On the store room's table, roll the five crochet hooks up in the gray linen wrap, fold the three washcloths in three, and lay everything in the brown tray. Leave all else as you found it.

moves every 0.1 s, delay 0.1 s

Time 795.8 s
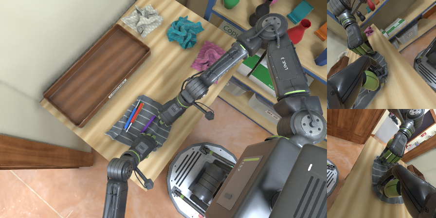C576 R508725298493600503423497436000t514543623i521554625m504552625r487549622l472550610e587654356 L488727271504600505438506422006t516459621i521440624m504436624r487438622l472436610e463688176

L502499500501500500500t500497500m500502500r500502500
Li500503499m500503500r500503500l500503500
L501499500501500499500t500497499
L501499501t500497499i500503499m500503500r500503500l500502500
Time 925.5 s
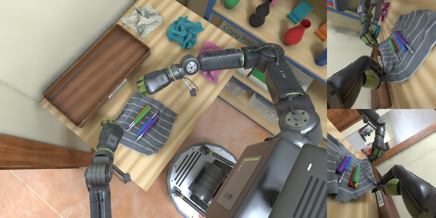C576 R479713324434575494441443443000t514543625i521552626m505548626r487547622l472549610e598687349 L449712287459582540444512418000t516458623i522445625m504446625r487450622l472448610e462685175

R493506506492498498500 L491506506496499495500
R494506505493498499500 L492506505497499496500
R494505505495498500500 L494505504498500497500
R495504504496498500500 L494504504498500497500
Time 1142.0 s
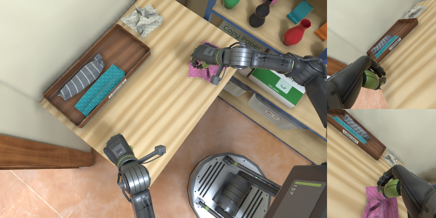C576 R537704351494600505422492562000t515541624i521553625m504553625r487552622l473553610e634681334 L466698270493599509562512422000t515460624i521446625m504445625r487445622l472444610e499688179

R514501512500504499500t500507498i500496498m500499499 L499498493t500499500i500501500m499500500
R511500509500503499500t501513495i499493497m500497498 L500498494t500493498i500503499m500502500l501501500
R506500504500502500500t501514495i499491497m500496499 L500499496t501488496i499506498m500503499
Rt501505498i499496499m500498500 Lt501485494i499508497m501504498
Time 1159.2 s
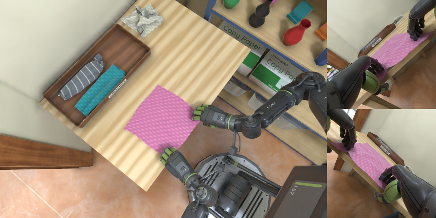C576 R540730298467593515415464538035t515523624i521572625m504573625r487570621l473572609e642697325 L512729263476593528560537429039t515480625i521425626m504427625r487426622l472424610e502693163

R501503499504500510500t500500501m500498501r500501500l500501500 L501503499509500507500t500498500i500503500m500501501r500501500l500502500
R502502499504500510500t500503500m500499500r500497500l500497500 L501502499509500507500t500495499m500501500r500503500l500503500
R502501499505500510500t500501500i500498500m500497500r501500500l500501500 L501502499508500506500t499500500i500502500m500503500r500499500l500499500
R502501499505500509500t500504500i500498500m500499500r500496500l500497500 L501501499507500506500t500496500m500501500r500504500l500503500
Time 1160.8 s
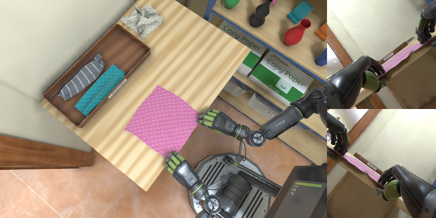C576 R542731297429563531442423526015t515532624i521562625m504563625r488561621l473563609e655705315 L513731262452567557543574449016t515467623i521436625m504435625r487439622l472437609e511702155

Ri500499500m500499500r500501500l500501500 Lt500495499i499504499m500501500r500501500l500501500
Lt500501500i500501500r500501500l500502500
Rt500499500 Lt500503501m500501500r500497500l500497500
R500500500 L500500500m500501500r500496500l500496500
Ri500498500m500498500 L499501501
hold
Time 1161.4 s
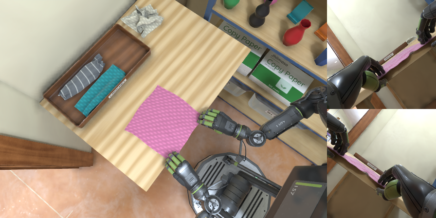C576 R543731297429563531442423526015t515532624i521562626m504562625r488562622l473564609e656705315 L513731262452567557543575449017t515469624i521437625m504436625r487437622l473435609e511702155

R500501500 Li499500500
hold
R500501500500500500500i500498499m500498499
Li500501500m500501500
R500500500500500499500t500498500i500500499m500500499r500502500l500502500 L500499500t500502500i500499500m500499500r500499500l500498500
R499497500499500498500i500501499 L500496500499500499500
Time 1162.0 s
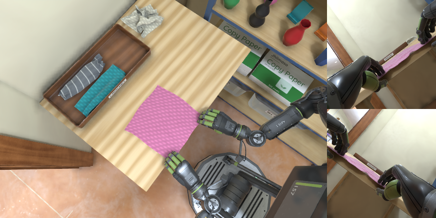C576 R543731297429563531442422526014t515532624i521561625m504562625r488562622l473564609e656705315 L513731262452566557543575449018t515469625i521436625m504437625r487436622l473435609e511702155

R499496501499500497500t500497500i500503499m500503499r500503500l500503500 L499495500499500498500t500503500i500497500m500497500r500497500l500497500
R498495501499500497500i500503500m500503500 L499495500499500498500
R497495501498500496500t500496500i500505501m500505501r500504500l500504500 L499497500497500498500t500504500i500496500m500496500r500496500l500496500
R497497501497500495500 L499497501496500498500t500503500l500497500
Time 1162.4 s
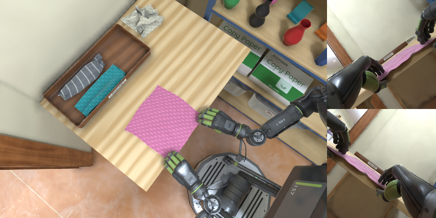C576 R542730298432567530439426527020t515529624i521564625m504565625r488565622l473567609e655705316 L513729262453569556545573448024t515472625i521434625m504434625r487434622l473432609e510701155

R497498501497500493500t500495500i500505500m500505500r500505500l500505500 L498498502496500497500t500505500i500496500m500495500r500495500l500495500
R496498502497500492500t500496500i500504500 L498498504495500495500
R495498502497500492500t500495500i500505500m500505500r500505500l500505500 L497499504494500494500t500505500i500495500m500495500r500495500l500495500
R495498502497500493500e489494508 L497499503494500495500m500497500l500497500
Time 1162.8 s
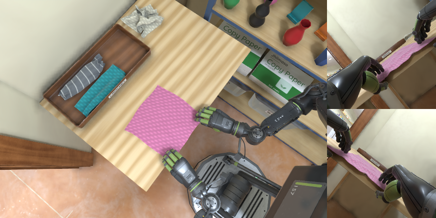C576 R541730298439575527431434530030t515524624i521570625m504570625r488570622l473572609e653703318 L512729263458575550549566443033t515477625i521429625m504429625r487429622l473426609e509700156

R496499501497500494500t500497500i500503500m500503500r500503500l500503500 L498499503495500496500t500503500m500497500r500497500l500497500
R498500501498500495500 L499499502496500496500e494494506
R499501500498500497500 L499500501497500497500
R500502499499500498500 L500502500
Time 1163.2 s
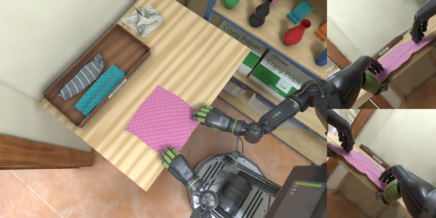C576 R539731299446581524426441533037t514521624i521573625m504573625r488574622l473575609e649701321 L511729264462581545553558438040t515480625i521426625m504425625r487425622l472423609e506698159

R500503499 L500503500
R500503499 L501503499
R501502499 L501502499m500501500r500501500l500501500
R502501499500500501500 L501501499
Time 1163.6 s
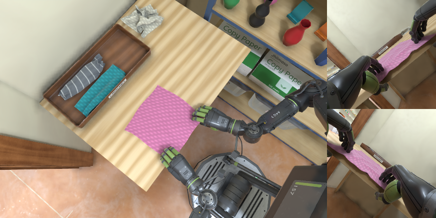C576 R539732299447581524426442533037t514521624i521573625m504573625r488574622l473575609e648702320 L511731264463582544553558438040t515480625i521426625m504425625r487425622l472423609e506698159

R502500499501500502500t501503500i500499500r500495500l500495500 L501501498501500501500t501496500i500502500r500506500l500506500
R503500499502500503500t501508499i500496500m500497500 L502500497502500502500t501491498i500504499m500502499
R503500498502500504500t500501500i500499500m500499500 L503500497503500503500t500498500i500501500m500501500
R504500498502500505500t500505500i500497500m500498500r500498500l500498500 L503500496504500504500t500495499i500504499m500503499r500503500l500503500
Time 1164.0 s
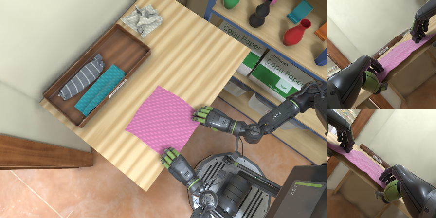C576 R540732299444579525428438532032t515526624i521572625m504573625r488569622l473571609e650703319 L512731264461579546551561439033t515475624i521428625m504426625r487431622l472429609e507699158

R505500498503500506500t500501501i500495500m500495500r500498500 L503500495505500505500t500499501i500504500m500504500r500501500l500501500
R506500498503500507500r500499500 L504500495506500505500m500505500
R506500497503500508500t500503500i500494500m500495500r500496500l500496500 L505500495507500505500t500498501i500503501m500504501r500503500l500503500
R507500497504500509500i500494500m500495500 L505500494508500506500t500497500i500504500m500504500
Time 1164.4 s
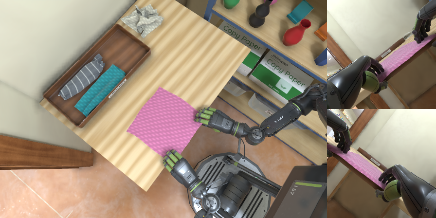C576 R542732298436571528435430529027t515527625i521569626m504569625r488567622l473569609e654704317 L513731262455572553547569445028t515473625i521431625m504430625r487432622l472430609e510701155

R505500497503500507500i500498500m500499500r500496500l500495500 L504499495506500505500i500505500m500505500
Rt500506499i499496499m500498500r500496500l500496500 Lt500495499i500503499m500502499r500504500l500504500
Rt500501499r500495500l500495500 L501499500501500501500t500499500i500502500m500503500r500501500l500501500
R500499500t500506498i500493498m500497499 L500500500t500496499i500502500m500501500r500504500l500504500
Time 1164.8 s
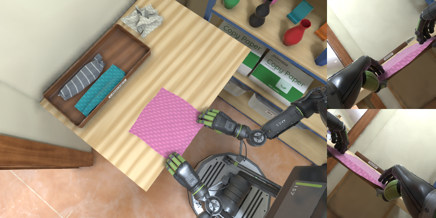C576 R543732297431566530439425527020t515531624i521566626m504567626r488563622l473564609e656705315 L514731261452567557543574449020t515470624i521435625m504434625r487436622l472434609e511702154

Rt500497501i500499500m500499500r500501500l500502500 Lt500492497i500505499m500502499
Rt500503500i500498500m500499500r500499500l499500500 Lt501488497i500507498m500503499r500503500l500503500
Rt501507498i500496499m500498499 Lt500493498i500505498
Rt501512496i500493498m500496498r500497500l500498500 Lt500499500i500503499m500501500
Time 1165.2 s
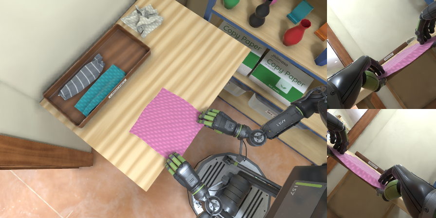C576 R543732297431566530439425527015t516534623i521564625m504565625r487562622l472563609e656705315 L514731261452566557543575449008t516460621i521438624m504436625r487439622l472438609e512703154

Rt500507498i500494498m500497499l500498500 Lt499503501i500502500m500501500r500502500l500501500
Rt500500501i500497499 Lt500505501i500501500
Rt500496502l500499500 Lt500505501m500500501
Rt500495501i500499500r500498499 Lt500504501l500501500
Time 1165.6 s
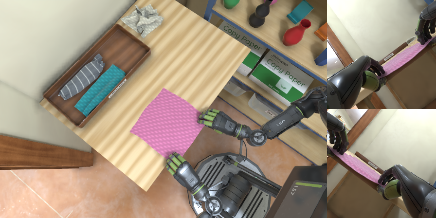C576 R543731297431566530440425527007t516540622i521561624m504563625r487560622l472561609e656705315 L514731261452566557543575449011t516463622i521438625m504437625r487440622l472438609e512703154

Rt499496501m500499500l500499500 Li500500501
Rt499496501i500500501 Lt500502501
hold
Rt500498501 Lt500501501r500502499
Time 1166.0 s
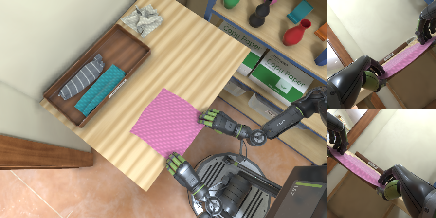C576 R543731297431566530440425527012t515535623i521562625m504563625r487560622l472560609e656705315 L514731261452566557543575449016t515467623i521437626m504436626r487440622l472439609e512703154

Rr500498500 Ll500501500
R500501500 L500500500499500499500
R500499500500500498500m500499500l500499500 L500498500t500501500r501500500l500498500
R500497500499500497500 L499497500498500499500m500501499r501498500l501496500
R500496500t500499500r500500499l500502500 L499495500r500497500l501495500
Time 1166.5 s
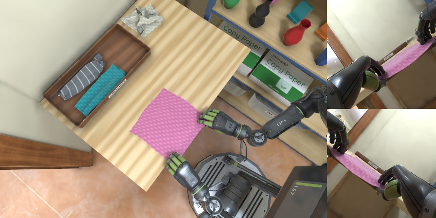C576 R543731297432567530438426527014t515534624i521562625m504563625r487559622l472560609e656705315 L514730261452567556543574448016t515468624i521437626m504436626r487440622l472439609e511702154

R501495500t500501500i500499500m500501500r500498500l501500500 L500494499t500498500i500502500r500503500l500503500
R501495499t500506499i500496499m500499500r500499500 L501495498t500493499i500505499m500502500
R502495499501500501500t501512496i499494498m500498499l500499500 L502496498501500500500t501487496i500507497m500503499
R502496499501500502500t500500501i500498500m500499500r500502500l500502500 L502497498502500501500t500499501i500502500m500501501r500499500l500499500e499498500
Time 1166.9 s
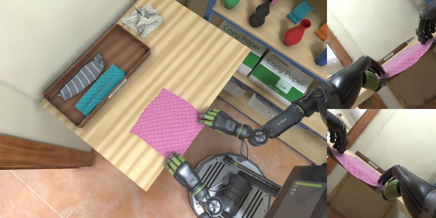C576 R543730297433568530438427528009t515536624i521560625m504562625r487557622l473560609e656704316 L514729261453568556544573448010t515464624i521440625m504438625r488442622l472440609e511702154

R503497499501500502500t500498502i500499501m500496501r500501500l499500500 L502497498t500502502i500501501m500504501r500500499l501500500
R502497498t499495502 L502497498501500501500t499507502i500496501m500499501r500501500l500501500
R502498498t500500501i500498500m500496500r500498500l500498500 L502497498t500495498i500502499m500503499r500504500l500504500
R502498499499500499500t500504499m500499499r500494500l500495500 L502497498500500500500t500498500i500502500m500503500r500501500l500502500
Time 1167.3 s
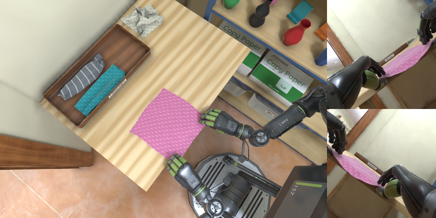C576 R544728297432566530439425527006t515537624i521557625m504558626r487558622l472560609e657704316 L515728260452566557543575449008t515464624i521441625m504440625r488443622l472441609e511701153

R502497499499500497500t501509498i500496499m500499499 L501497498498500498500t500496500i500502500m500502500r500503500l500503500
R501497500498500496500t500505500i500495500m500495500r500494500l500494500 L501498499496500496500t500501501i500500501m500502500r500503500l500503500
R501498499498500495500m500496501r500494500l500494500 L500498499496500496500t500496500i500504500m500505500r500505500l500506500
Rt500504500i500495500m500496500r500494500l500494500 L501499499497500498500r500505500l500506500
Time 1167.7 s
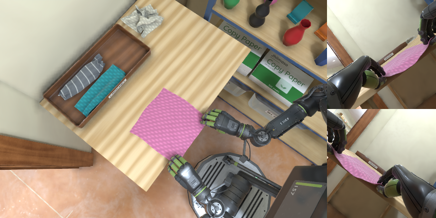C576 R545728296435570529436429528001t515540625i521555626m504556625r487552622l472554609e657703317 L515727259454570554545571446003t515461624i521443625m504443625r488446622l472445609e510700153

Rt500507500i500493499m500494500 Lt500496500i500506500m500505500r500505500l501506500
Ri500492498 L500499500t500495500i500506500m500506500r500504500
Rt500503499m500494500 L500499500t500494500i500507499m500506500
R500499500t501511497i499494498m501497498 Li500507498
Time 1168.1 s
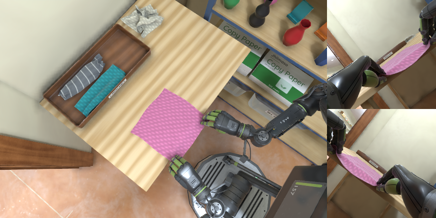C576 R545728296436571528435430529000t514539626i522552626m503552627r487547622l472549609e656703317 L515727259455572553546570445000t515460626i521447626m503449626r488452622l473451610e510700153

Rt502517495i498492497m501496497 Lt500492497i499507497m501503498
Rt502523493i498490496m501496497 Lt501484495i499511496m501506497
Rt502523493i498488496 Lt502479493i498514495m501507497
Rm500494497
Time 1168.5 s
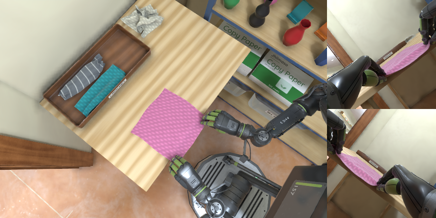C576 R545728296436571528435430529000t514541626i521553626m504553626r487547622l472549609e656703317 L515727259455572553546570445000t515459626i522448626m504450626r488453622l473452610e510700153

hold
Lm501507496
hold
hold
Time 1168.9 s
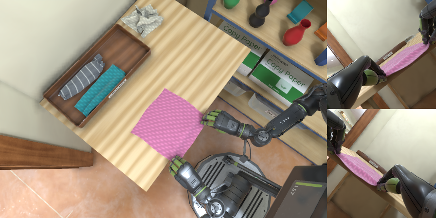C576 R545728296436571528435430529000t514541626i521554627m504553626r487547622l472549609e656703317 L516727259455572553546570445000t515459626i521449626m504451627r488453622l473452610e510700153

hold
Rt503522493 Lt502479493
hold
hold
hold
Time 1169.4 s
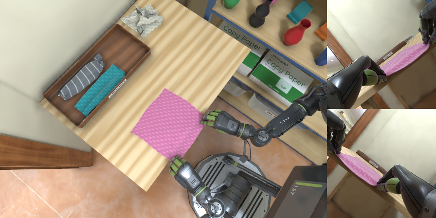C576 R545728296436571528435430529000t514541626i521554627m504553626r487547622l472549609e656703317 L515727259455572553546570445000t515459626i521449626m504451627r488453622l473452610e510700153

hold
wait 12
L500498500
R499495500 L499494500
R498490501499500499500 L499490501
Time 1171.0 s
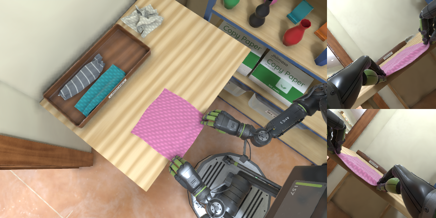C576 R545728296436571528435430529000t514541626i521554627m504553626r487547622l472549609e656703317 L515727259455572553546570445000t514459626i521449626m505451627r488453622l473452610e510700153

R498486502e495494508 L498487501499500499500
R497484503499500499500 L497484502
R496483504 L496483502499500499500
R495481504500500498500 L496481502499500499500e492490505
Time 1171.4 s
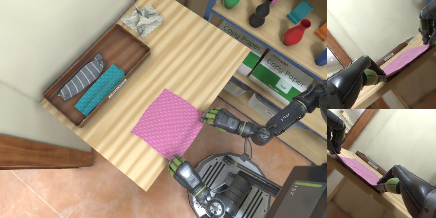C576 R543721298437573527434431530000t514541626i521554627m504553626r487547622l472549609e654700320 L514720260456573552547568444000t514459626i521449626m505451626r488453622l473452610e508698154

R495480504500500498500 L495479503498500499500
R494478505499500498500 L494478504498500499500
R493477505499500498500 L493478505498500498500
R493476506499500498500 L492477505498500498500
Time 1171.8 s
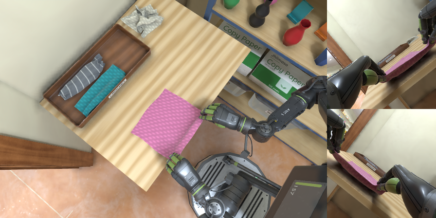C576 R541714300439575527432434530000t514541626i521554627m504553626r487547622l472549609e651698323 L512713262457575551548566443000t514459626i521449626m505451626r488453622l473452610e505694156

R492475507499500497500 L491476506498500498500
R491475507499500497500 L490475507498500498500
R490475508499500497500e482487511 L489474507497500498500e489481511
R489475508498500497500e482485511 L489474507497500498500e488481511
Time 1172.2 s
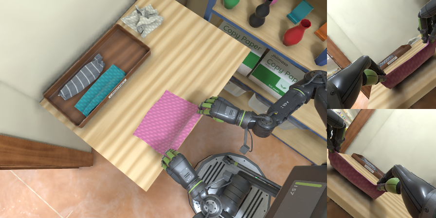C576 R537703303443578525428438531000t514541626i521554627m504553626r487547622l472549609e644693328 L507702265460578547551562440000t515459626i521449626m505451626r488453622l473452610e500687161

R489473508498500497500e482485510 L489474508498500498500e490482511
R489473508499500497500e482486508 L488475508498499498500
R489473508499500497500e482486508 L488473508498500498500
R489474509e483486506 L488474509498500498500
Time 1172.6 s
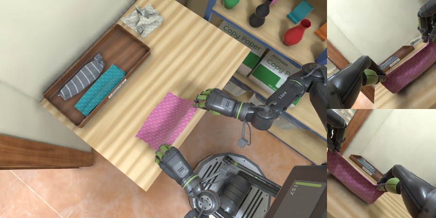C576 R532693306446581524426441532000t514541626i521554627m504553626r487547622l472549609e638688331 L503692268462581545552559438000t515459626i521449626m505451626r488453622l473452610e496681164

R488475509499500498500 L488475509498500499500
R487475510 L487475509499500499500
R488475509499500498500 L488475509499500499500
R488474508 L488475509499500499500
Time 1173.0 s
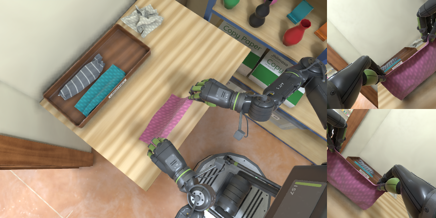C576 R527683311449583522424444533000t514541626i521554627m504553626r487547622l472549609e631682333 L497682273464583543554556437000t515459626i521449626m505451626r488453622l473452610e494675168

R488475508500500498500 L488475508499500499500
R489476508 L488476508499500499500
R490476508499500499500 L490477507499500499500
R491478507499500499500 L491478507499500499500e497484508
